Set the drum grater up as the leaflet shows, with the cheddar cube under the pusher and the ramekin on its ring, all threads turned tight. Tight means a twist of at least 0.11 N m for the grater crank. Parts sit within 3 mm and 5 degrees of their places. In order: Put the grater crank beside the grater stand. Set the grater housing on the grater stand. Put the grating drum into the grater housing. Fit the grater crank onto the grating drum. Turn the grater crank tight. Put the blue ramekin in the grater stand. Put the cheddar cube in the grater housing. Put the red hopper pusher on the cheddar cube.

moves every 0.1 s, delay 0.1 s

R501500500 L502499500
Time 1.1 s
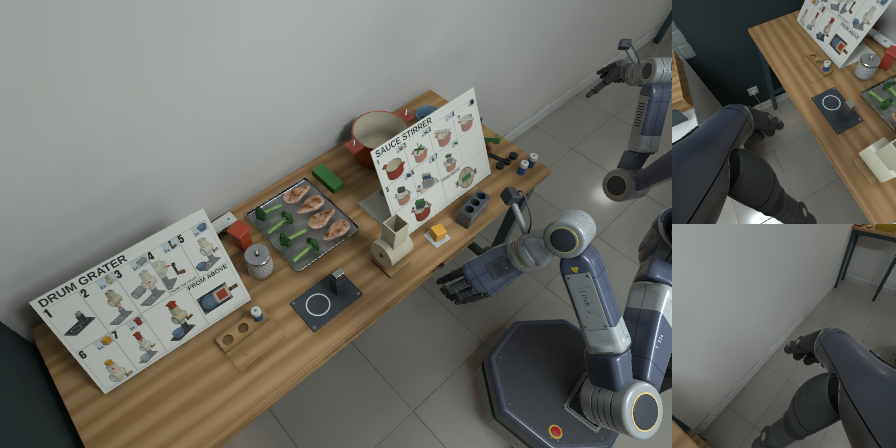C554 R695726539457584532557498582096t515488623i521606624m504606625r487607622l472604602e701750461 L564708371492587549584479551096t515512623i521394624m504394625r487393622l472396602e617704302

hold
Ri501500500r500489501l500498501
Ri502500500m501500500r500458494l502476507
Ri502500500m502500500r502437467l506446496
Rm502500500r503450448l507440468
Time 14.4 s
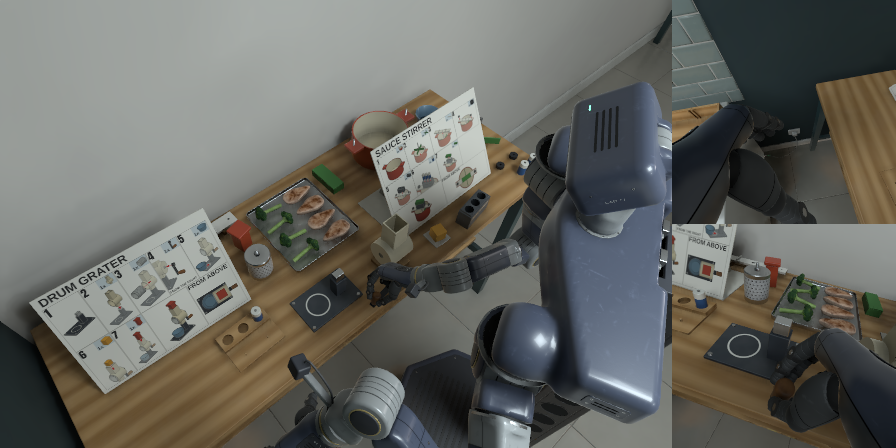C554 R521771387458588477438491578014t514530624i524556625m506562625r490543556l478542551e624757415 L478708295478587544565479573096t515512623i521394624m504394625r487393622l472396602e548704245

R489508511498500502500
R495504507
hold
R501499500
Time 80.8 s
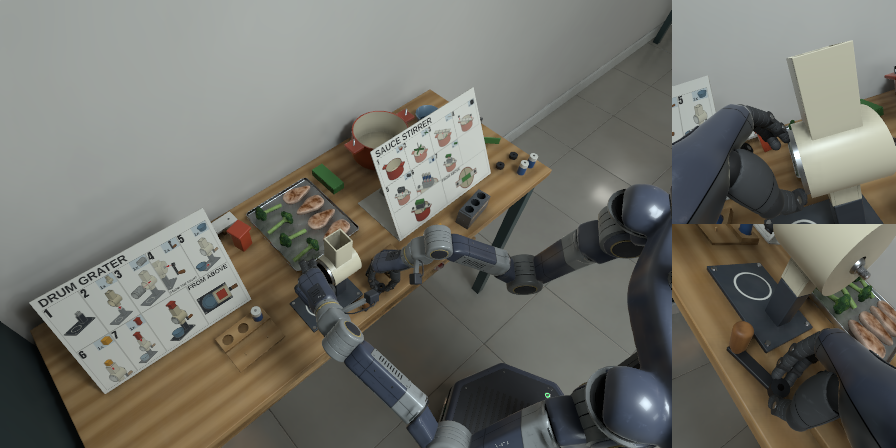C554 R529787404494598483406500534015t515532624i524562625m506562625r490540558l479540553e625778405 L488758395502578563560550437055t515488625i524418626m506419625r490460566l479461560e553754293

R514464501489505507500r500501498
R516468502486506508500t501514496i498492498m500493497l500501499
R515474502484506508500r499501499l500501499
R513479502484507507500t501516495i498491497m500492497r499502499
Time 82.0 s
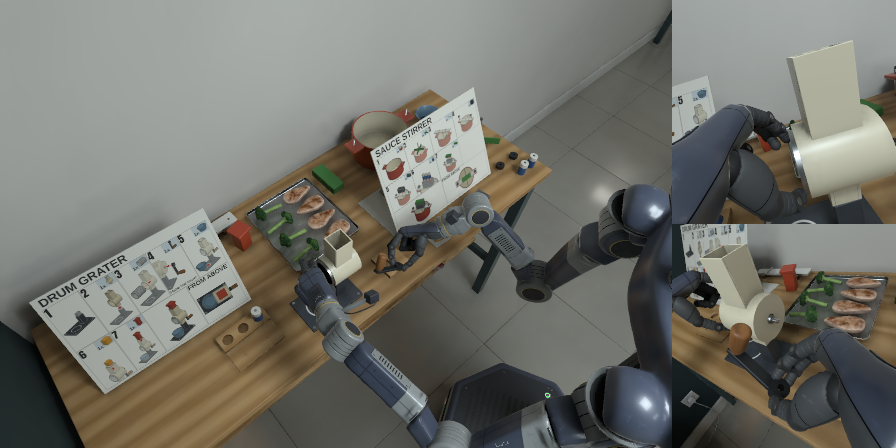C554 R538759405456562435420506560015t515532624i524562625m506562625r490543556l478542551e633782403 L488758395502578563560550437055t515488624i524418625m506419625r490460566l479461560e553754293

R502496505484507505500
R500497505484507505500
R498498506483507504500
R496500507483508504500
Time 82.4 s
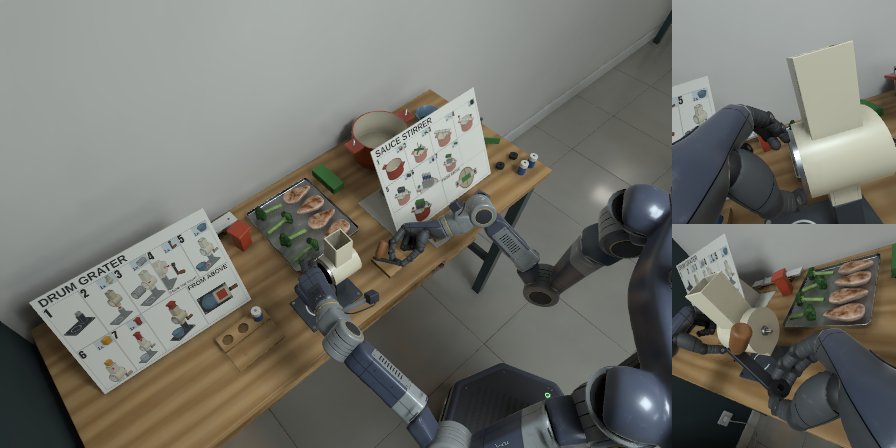C554 R538757407445541427426516565015t514532624i524562625m506562625r490543556l478542551e638784400 L488758395502578563560550437055t515488624i524418625m506419625r490460566l479461560e553754293

R495501507483508504500
R493501507483508503500
R491501507484508503500 Li501501499
R489502508484508503500
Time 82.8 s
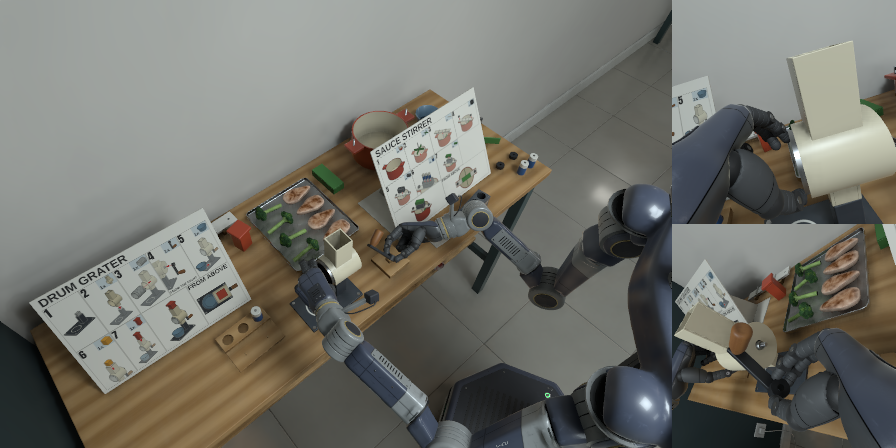C554 R534756410435520427433530568015t515532624i524562625m506562625r490543556l478542551e642785398 L488758395502578563560550437055t515488624i524418625m506419625r490460566l479461560e553754293

R487503510484509502500
R484503510484509502500 Lt502500500i501500500
R482503510484509502500 Li501500501
R481504511484509501500
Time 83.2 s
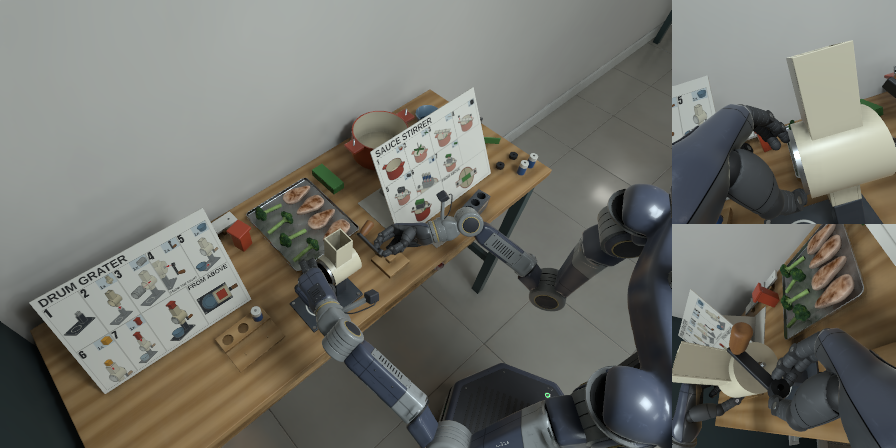C554 R527757414425500433440544567015t515532624i524562625m506562625r490543556l478542551e642785397 L488758395502578563560549437055t515488624i524418625m506419625r490460566l479461560e553754293

R480505510486509501500t502517495m500491497
R483504509489507501500
R488503507492505500500t503519493i498490496m499490495
R494501505496503500500t502516495i499491497m499492496
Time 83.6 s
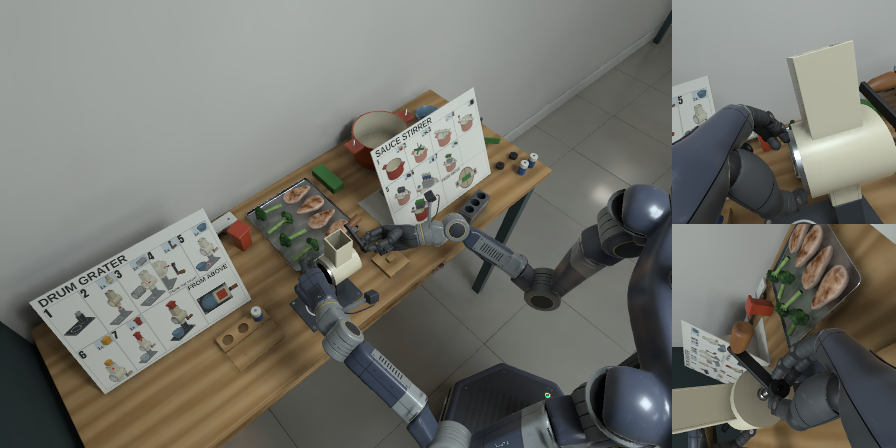C554 R518759418419487443447556563015t515532624i524562625m506562625r490543556l478542551e638784397 L488758395502578563560550437055t515488624i524418625m506419625r490460566l479461560e553754293

Rt501513496i499493498m500494497
hold
hold
Rm500493497
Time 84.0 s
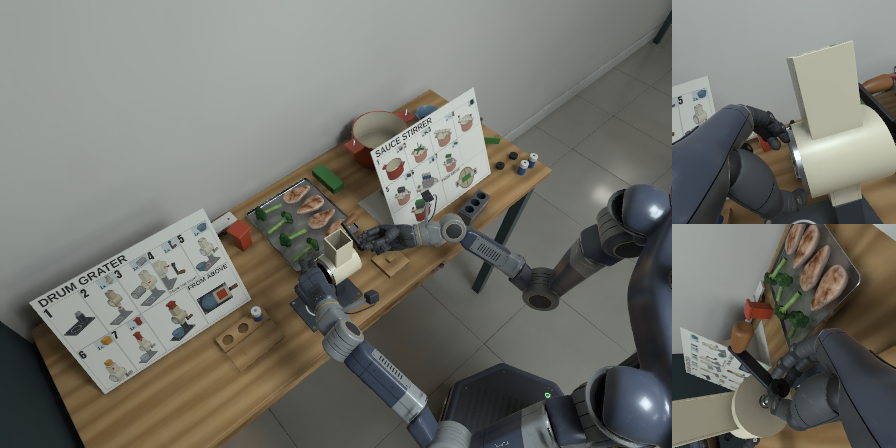C554 R516759419418486445448558563016t515532624i524562625m506562625r490543556l478542551e637783397 L488758395502578563560550437055t515488624i524418625m506419625r490460566l479461560e553754293

R502500500500501500500
R501500498500502500500
R500499497500503501500
R500498496499504501500
R500498496499504501500
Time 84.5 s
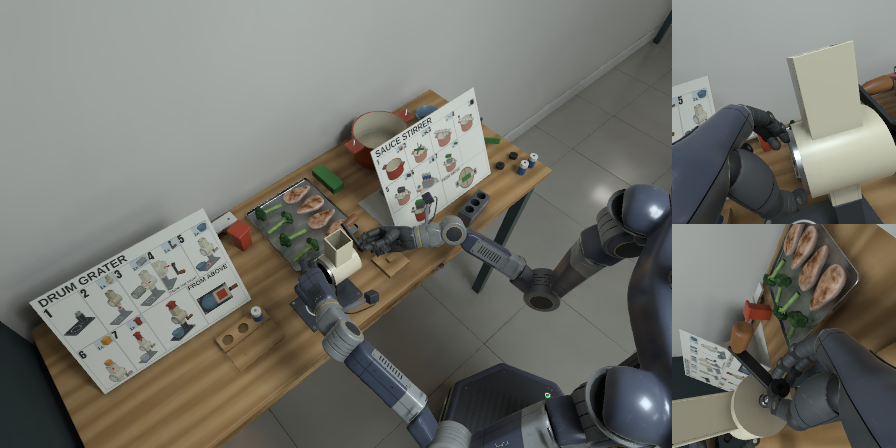C554 R516759418416486447450558564016t515532624i524562625m506562625r490543556l478542551e638784397 L488758395502578563560550437055t515488624i524418625m506419625r490460566l479461560e553754293

R500498496499504501500
R500499496499504501500
R499500496499504501500
R499500496499504501500
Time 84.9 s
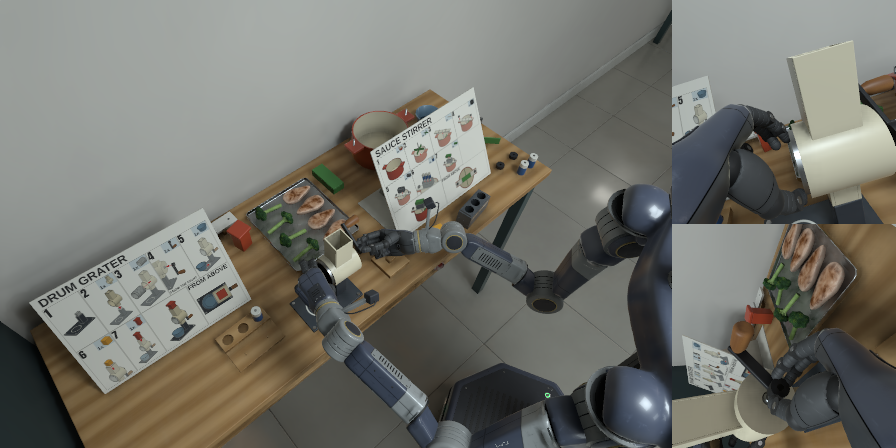C554 R515758416413484453453558567016t515532624i524562625m506562624r490543556l478542551e639784395 L488758395502578563560550437055t515488624i524418625m506419625r490460566l479461560e553754293

R499499497
R499499498
R498499498
R498499497
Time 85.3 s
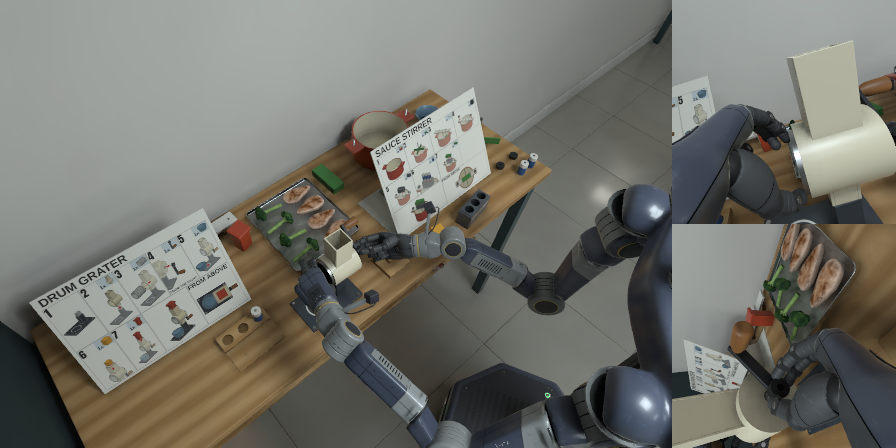C554 R514758415412483456455558568016t515532624i524562625m506562624r490543556l478542551e639784394 L488758395502578563560550437055t515488624i524418625m506419625r490460566l479461560e553754293

R498499497
R497499497
hold
Rt500514496i498492497
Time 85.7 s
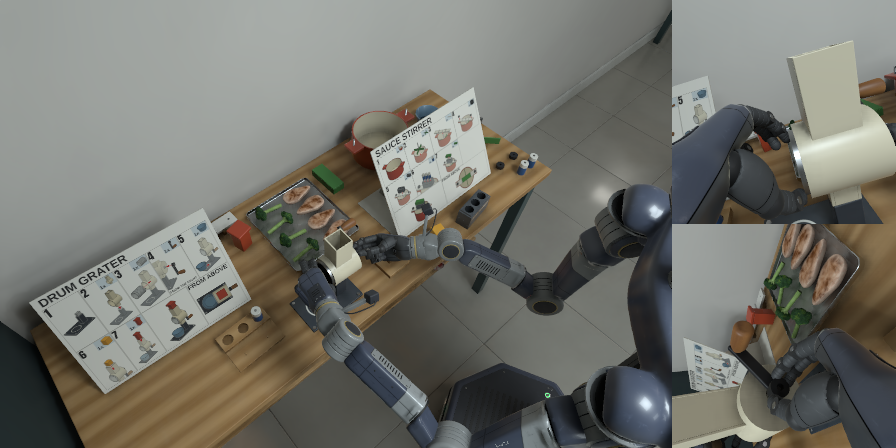C554 R512758414412483456455558568015t516532624i524562625m506562624r490543556l478542551e638784394 L488758395502578563560550437055t515488624i524418625m506419625r490460566l479461560e553754293

Rt500516495i498490497m500492497
Rt500518494i498490496m499491496 Lt501500500
Rt500519493i498489496
R501499499495500496500
R501499498489499491500t501519494
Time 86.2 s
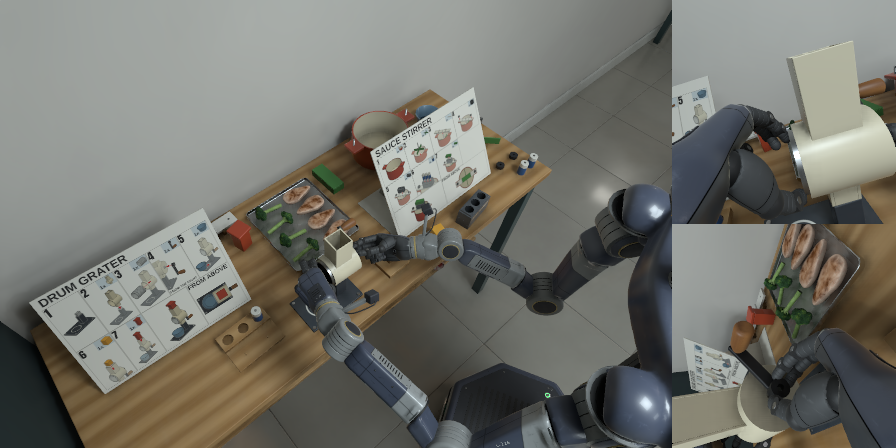C554 R512758414412483457456559567015t515532624i524562625m506561624r490543556l478542551e638783394 L488758395502578563560550437055t515488624i524418625m506419625r490460566l479461560e553754293

R501499498486499489500
R500499498486499489500
R500499498486499490500
R501498498486499490500 Lt502501500
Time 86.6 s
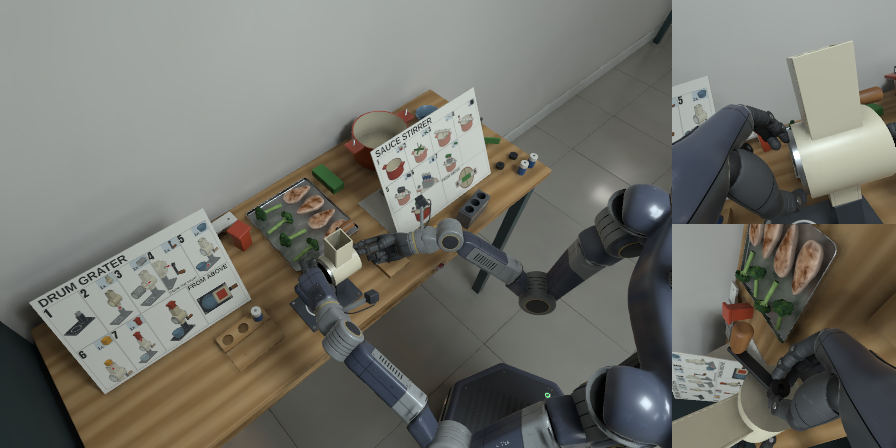C554 R512758414410489459466578553015t514532624i523562625m505562624r490543556l478542551e632782393 L488758395502578563560550437055t515488624i524418625m506419625r490460566l479461560e553754293

R500498499486499489500
R500498499486499489500
R500498499487499489500
R500498499487499489500 Lt502500500
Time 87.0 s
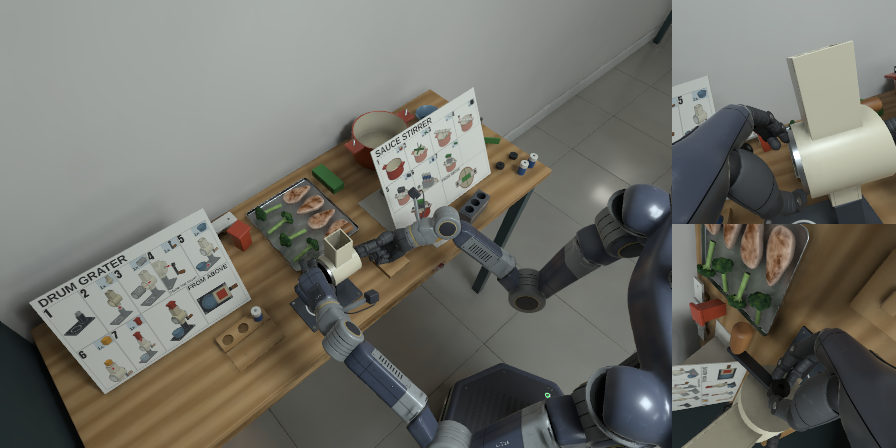C554 R512758414409495460479591535015t514532624i523562625m505562624r490543556l478542551e625779394 L488758395502578563560550437055t515489624i524418625m506419625r490460566l479461560e553754293

R500498499486499489500
R500498499486499490500 Li501501500
R500498499486499490500 Lt503500500
R500498499486499489500
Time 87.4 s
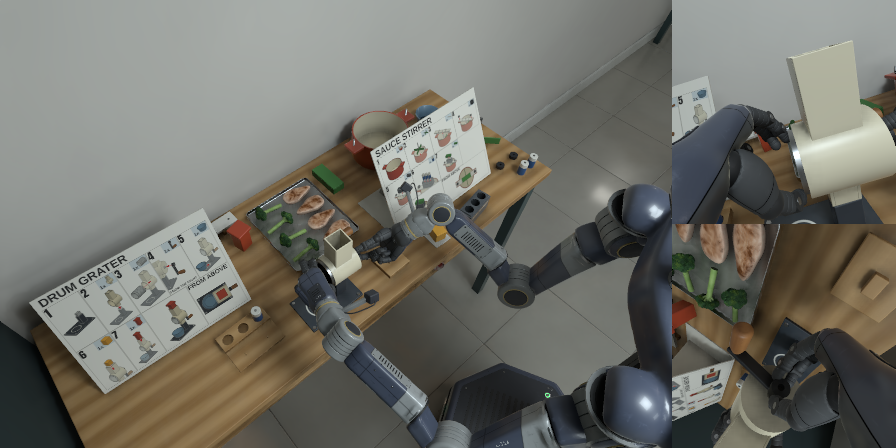C554 R512758414409501460494599516015t514532624i523562625m505562624r490543556l478542551e617774395 L488758395502578563560550437055t515488624i524418625m506419625r490460566l479461560e553754293

R500498499486499489500
R500498499487499490500
R500498499492499494500
Lt502500501
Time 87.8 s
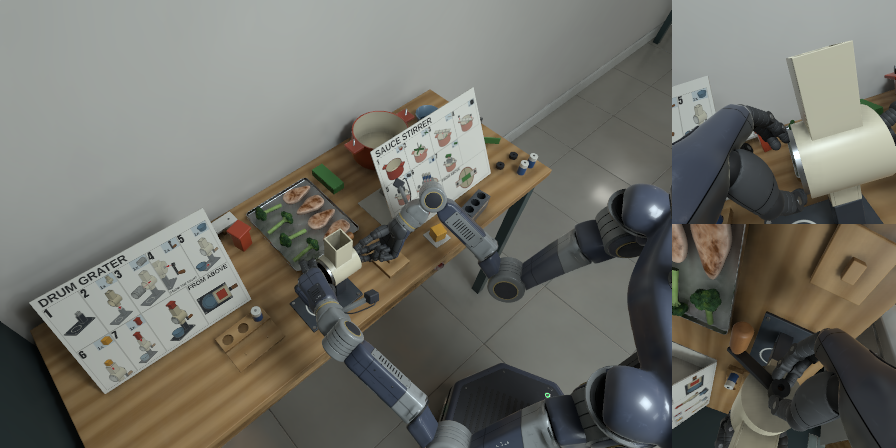C554 R512758414409507458509600497015t514532624i523562625m505562624r490543556l478542551e609769397 L488758395502578563560550437055t515488624i524418625m506419625r490460566l479461560e553754293

R500498499499500500500
Re500500504
hold
hold
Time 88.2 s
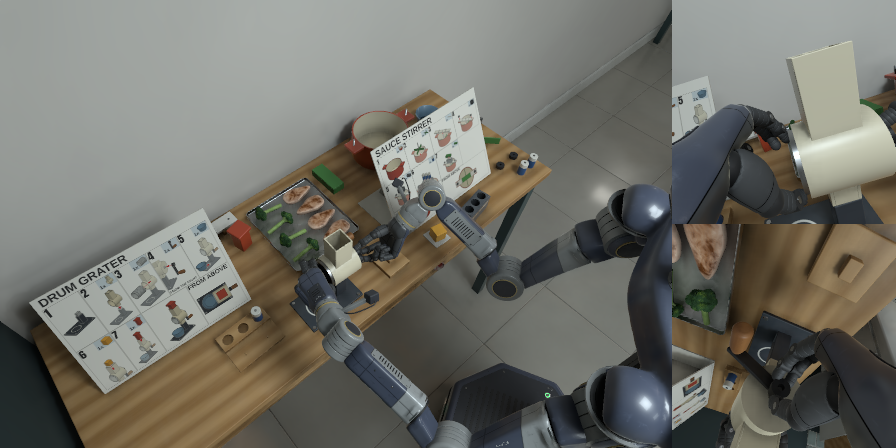C554 R512758414409508458510599496015t514532624i523562625m505562624r490543556l478542551e609768398 L488758395502578563560550437055t515488625i524418625m506419625r490460566l479461560e553754293

Rt501514495i499492497m500493497 Lt501498499i501502500m500501500
Rt500505499i500497499m500497499 Lt501495499i500503500m500503500r500500499l500500499
Rt500499500i500501500m500501500 Lt501488498i500507499m500506499r500500497l500500498
Rt500498500i500502500m500502500 Lt501485499i500509500m500508499l500500497
Rt500497500i500503500m500503500 Lt501491499m500505499r500500497l501500497
Rt500496500i500504500m500504500 Lt501495500i500506500m500501500r500500497
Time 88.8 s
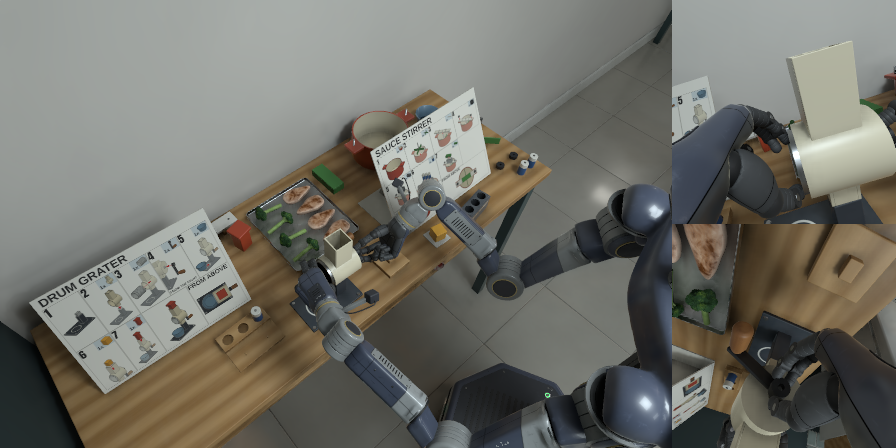C554 R512758414410508458510599495018t514530624i524564625m505564624r490543556l478542551e609768398 L488758395502578563560549437046t514483624i523420625m506425624r490460564l479461558e553754293

Rt500493500i499508500m500508500r500498504l500498504 Lt501498500i501505500m500498501r500500497l501499498
Rt501494500i499508500m501506500r500499504l500499503 Lt501499500i501504499m500497501r500500497l500500498
Ri500505500m501503501r500498507l501498506 Lt501500500i501503500m500497501r500499498l500499499
Ri500500501 Lt501501500r500499500
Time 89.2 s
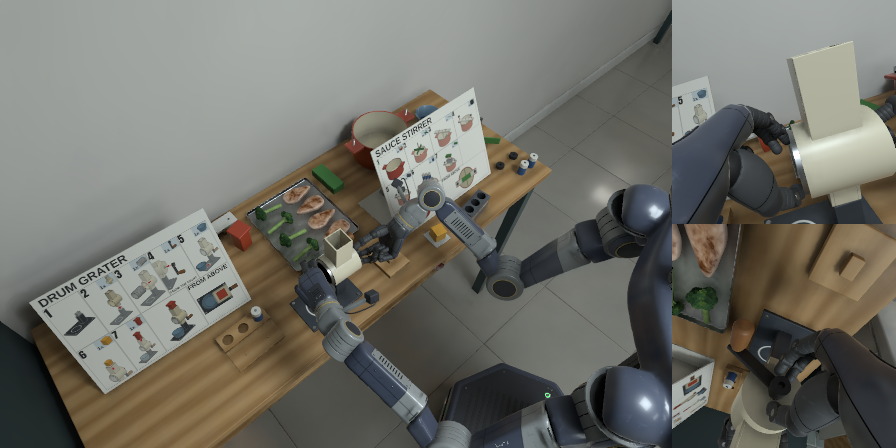C554 R512758413410507458510599496032t514524624i523571625m506571624r490541559l478540553e609768398 L488758395502578563560550437046t514483624i523420626m506425625r490460561l479461555e553754293

Rr500500504l500500503 Lt500505500i501499500m500496500r500500504l500501503
Rr500500502l500500502
Rr500500502 Lt501505500i501498500r500501503l500501503
Lr500500502l500500502
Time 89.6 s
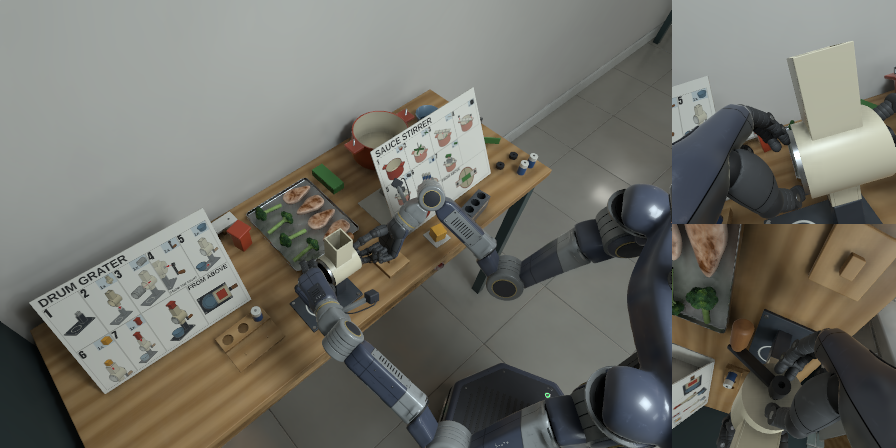C554 R512758413410507458510599496034t515522624i523571626m506571625r490541564l478540558e609768398 L488758395502578563560550437050t514486624i523421625m506421625r491460563l479461557e553754293

R504499501t500496500i500504499m500504500r500500501l501500501 Li502499500r499500502
R514499506t500487500i500512499m500513500r500500501 Ll500500501
R524496512501500500500t500480500i500520500m500520500 Ll500500501
R522486517505499500500t500481500i500518500m500518500
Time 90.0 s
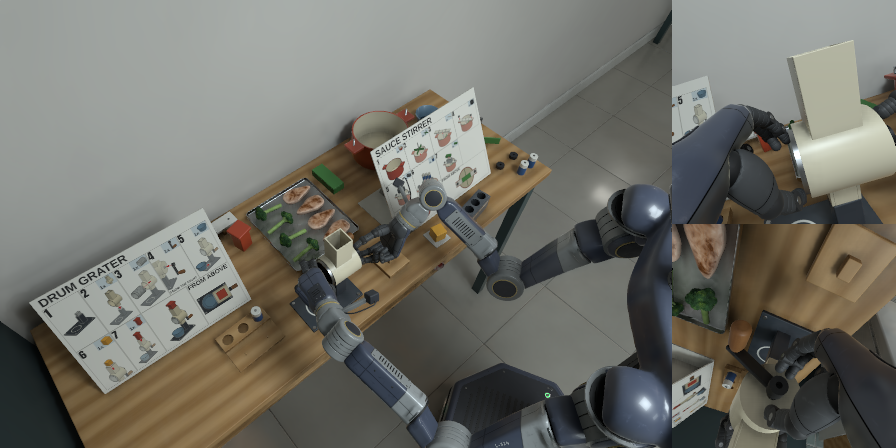C554 R514757414410507458510599496043t515518624i523576625m506576625r490540566l479539559e610769398 L488758395502578563560550437053t515488624i524420625m506420625r490460565l479461559e554754293

R512476518510499499500 Lt501500500
R498472516514498499500t500495500
R488473514517496500500
R486476512518495501500 Lt501499500
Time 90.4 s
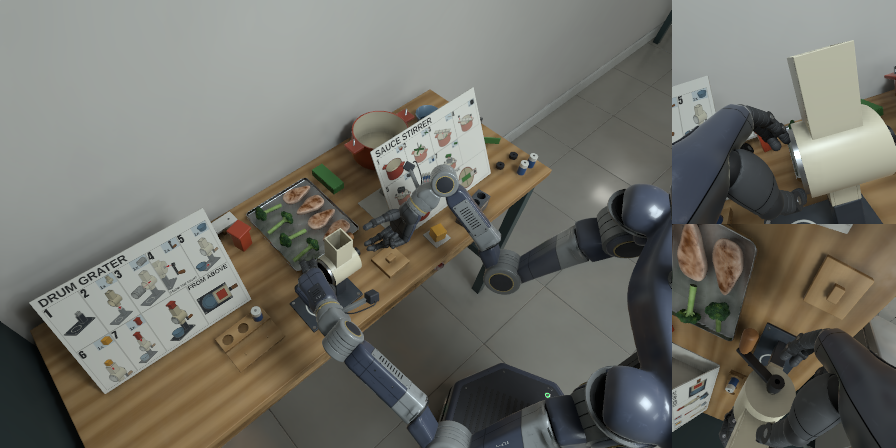C554 R519749421410514458511599509080t515499624i523594625m506594625r490540566l479539559e607766402 L488758395502578563560550437053t515488624i524420625m506420625r490460566l478461559e553754293

R487480512518495502500 Lt501499501
R489483512518494503500
R490486511518494503500 Li501500500
R491489511517494503500
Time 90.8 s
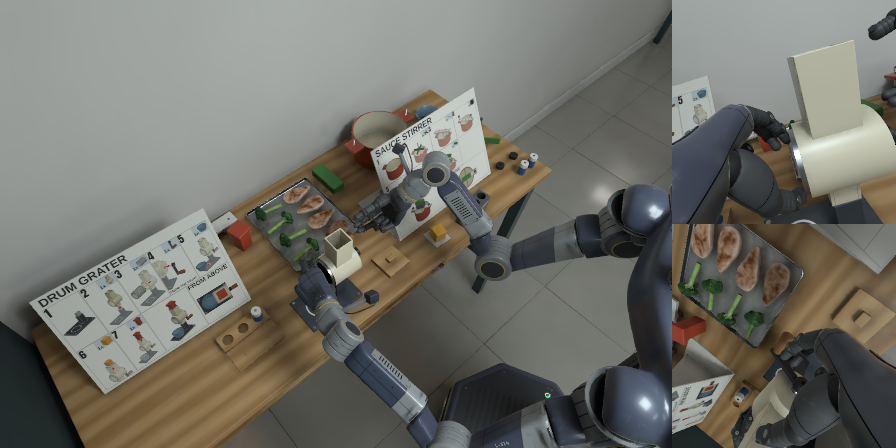C554 R512741426414524455507593537080t515499624i523594625m506594625r490540566l479539559e601758408 L488758395502578563560550437052t515487625i524420625m506420625r490460566l478461559e553754293

R493492511517494503500 Lt502499500
R494494511517493504500
R494496510517493505500 Li501500501
R495498510517493505500
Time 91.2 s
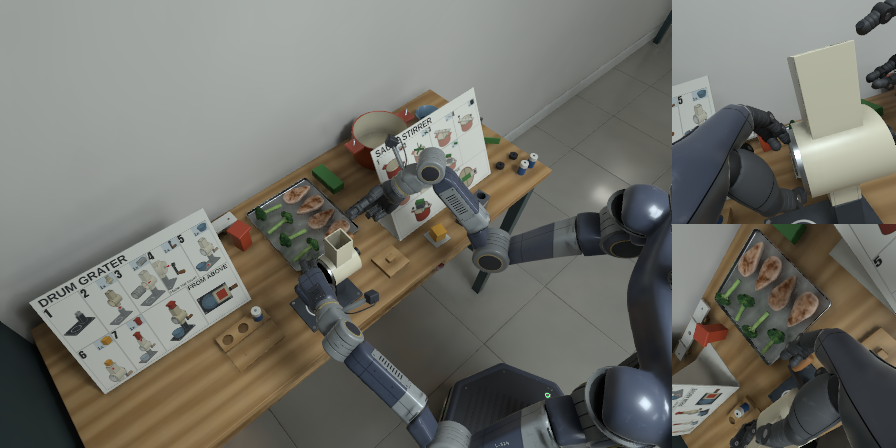C554 R508738431417532454498580560080t515499624i523594625m506594625r490540566l479539559e600756412 L488758395502578563560549437052t515487625i524420625m506420625r490460566l478461559e553754293

R497500510516493505500 Lt501499499
R497501510516493505500
R498502509516494505500
R498503509516494506500 Lt501500500
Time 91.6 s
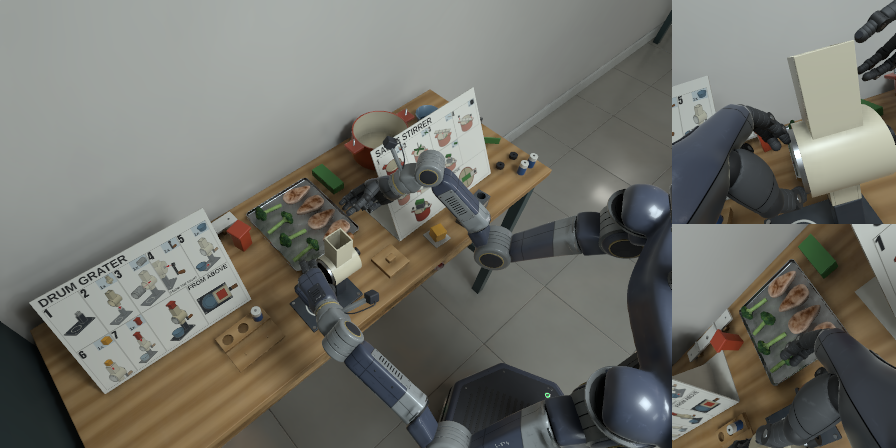C554 R506738435420538454485562577080t515499624i523594625m506594625r490540566l479539559e602758415 L488758395502578563560550437051t515486624i524420626m506420625r490460566l478461559e553754293

R499504509517493506500
R500506509517493506500 Li502500499
R500507508516493506500
R500508508516493506500
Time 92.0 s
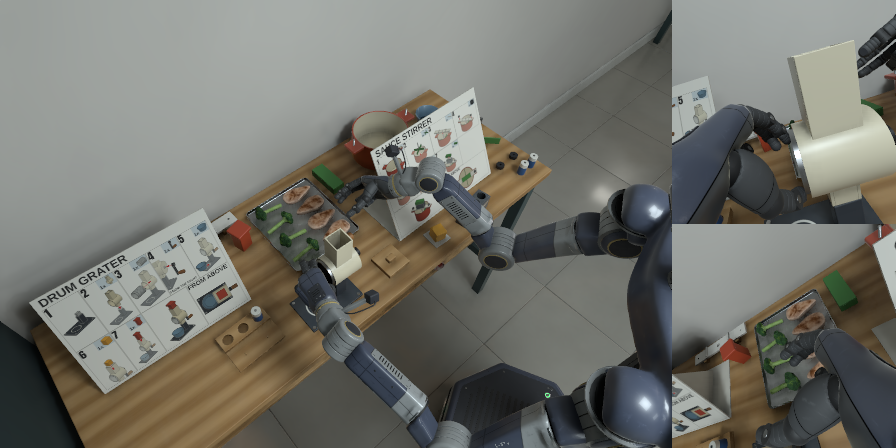C554 R504740438421543456472538588080t515499624i523594625m506594625r490540566l479539559e607762416 L488758395502578563560550437051t515486624i524420626m506420625r490460566l478461559e554754293

R500508508516493507500
R501509507516493507500
R502510508516494507500
R502511507516494507500
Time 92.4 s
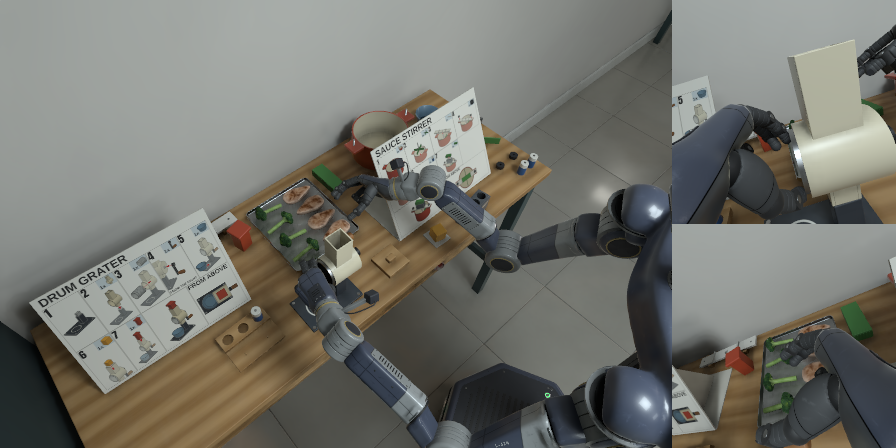C554 R504744442422546459460513591080t515499624i523594625m506594625r490540566l479539559e613767417 L488758395502578563560549437051t515486624i524420625m506420625r490460566l478461559e554754293

R502512507516494507500
R502513506515493507500 Lt501500501i501500501
R501513505514494506500
R494511498512495505500
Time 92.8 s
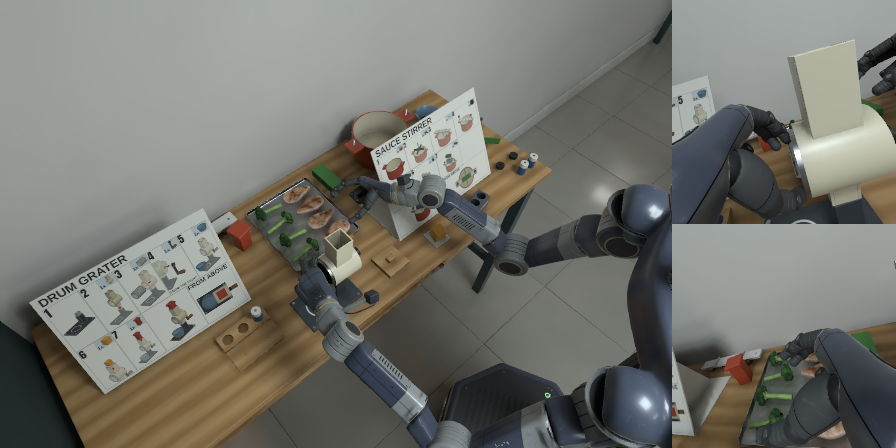C554 R504750445421548462451487586080t515499624i523594625m506594625r490540566l479539559e620772418 L488758395502578563560549437052t515486624i524420625m506420625r490460566l478461559e554754293

R487509492508497504500
R484506488504498502500
R485502487
R491500492500500501500 Lt500500499
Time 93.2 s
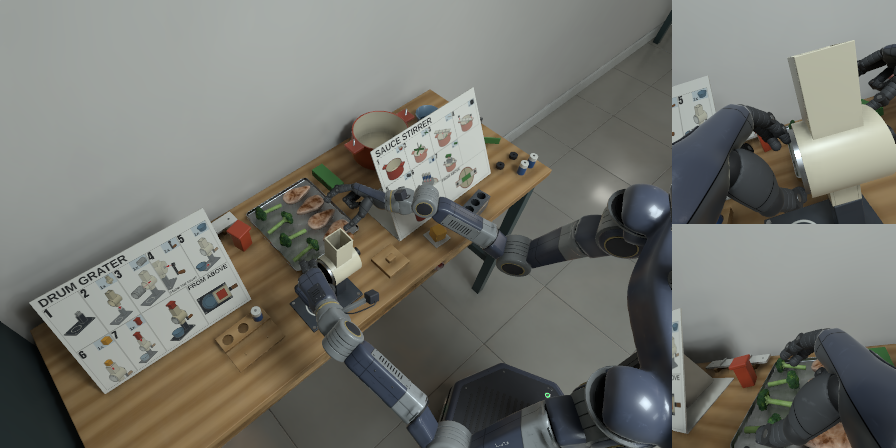C554 R498754442420549464447473581080t515499624i523594625m506594625r490540566l479539559e621773417 L488758395502578563560550437051t515486625i524420626m506420625r490460566l478461559e553754293

hold
hold
hold
hold
hold
